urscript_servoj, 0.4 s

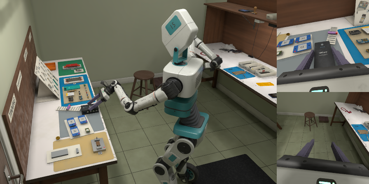R joints 139 58 63 137 115 103 -146, -5 -614 151, 41 -66 -62, -85 -53 0, 76. L joints 52 6 -50 65 -14 -91 -102, 692 213 45, 60 55 -58, 68 -74 0, 77. Torso joints 334. Base. Camera -365 1521 1035, 39 -79 -47, -90 -44 -1
servoj([2.4285, 1.0038, 1.1054, 2.3944, 2.0102, 1.8050, -2.5467]) # right
rq_move(104) # right
servoj([0.9149, 0.0983, -0.8674, 1.1414, -0.2387, -1.5837, -1.7752]) # left
rq_move(102) # left
set_torso([0.334])
set_base([0.000, 0.000, 0.0000])

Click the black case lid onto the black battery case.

servoj([0.9047, 0.0926, -0.8764, 1.1162, -0.2508, -1.5592, -1.7540]) # left
rq_move(123) # left
